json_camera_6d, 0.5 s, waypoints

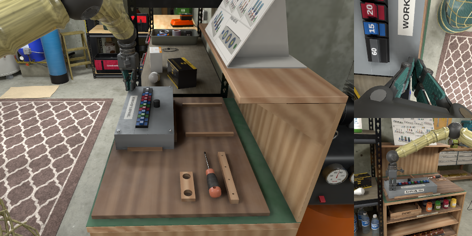R -210 -147 1166, -1 86 50, -98 -9 15, 8. Camera 558, 1 -86 -50
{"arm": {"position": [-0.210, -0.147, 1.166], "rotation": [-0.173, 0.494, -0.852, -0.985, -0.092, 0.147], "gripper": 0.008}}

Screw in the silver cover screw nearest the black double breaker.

{"arm": {"position": [-0.223, -0.152, 1.177], "rotation": [-0.958, 0.137, -0.253, -0.287, -0.480, 0.829], "gripper": 0.000}}
